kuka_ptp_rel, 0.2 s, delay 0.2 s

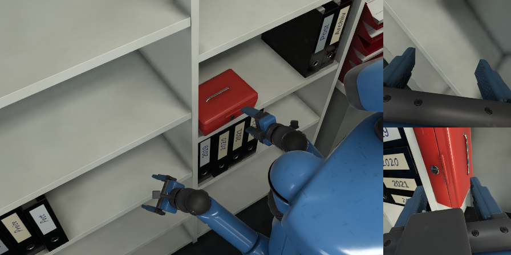R joints -52 6 137 -44 -89 -62, 463 28 996, 91 5 -42, 42 1 91, 70. L joints 32 -11 136 9 -70 -163, 462 418 880, 77 31 -56, 57 -74 36, 94. Torso joints 552. Camera -241 708 2214, 51 -33 -79, -55 -84 -1

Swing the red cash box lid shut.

; hold
